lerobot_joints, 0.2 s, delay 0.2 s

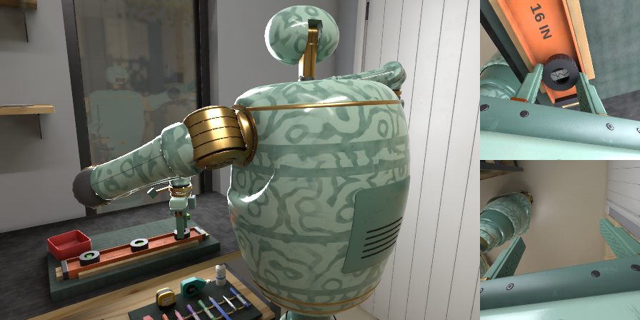R joints 107 14 69 112 26 127 5, 176 -575 349, 0 0 -100, 0 -100 0, 110. L joints 66 39 -80 110 101 -108 159, 408 155 70, 0 0 -100, 82 -57 1, 49. Torso joints 395. Base. Camera -458 535 500, 80 -56 -21, -57 -82 0
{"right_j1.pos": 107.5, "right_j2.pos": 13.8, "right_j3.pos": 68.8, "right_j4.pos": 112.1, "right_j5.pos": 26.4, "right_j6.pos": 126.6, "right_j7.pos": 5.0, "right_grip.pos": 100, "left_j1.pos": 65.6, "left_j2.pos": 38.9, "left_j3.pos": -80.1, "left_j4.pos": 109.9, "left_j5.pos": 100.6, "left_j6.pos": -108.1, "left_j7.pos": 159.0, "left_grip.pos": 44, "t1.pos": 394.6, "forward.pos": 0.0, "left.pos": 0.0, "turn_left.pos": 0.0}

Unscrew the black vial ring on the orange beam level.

{"right_j1.pos": 107.5, "right_j2.pos": 13.8, "right_j3.pos": 68.8, "right_j4.pos": 112.1, "right_j5.pos": 26.4, "right_j6.pos": 126.6, "right_j7.pos": 5.0, "right_grip.pos": 100, "left_j1.pos": 65.6, "left_j2.pos": 39.1, "left_j3.pos": -80.2, "left_j4.pos": 110.1, "left_j5.pos": 100.3, "left_j6.pos": -108.0, "left_j7.pos": 160.3, "left_grip.pos": 57, "t1.pos": 394.6, "forward.pos": -0.1, "left.pos": 0.0, "turn_left.pos": 0.0}
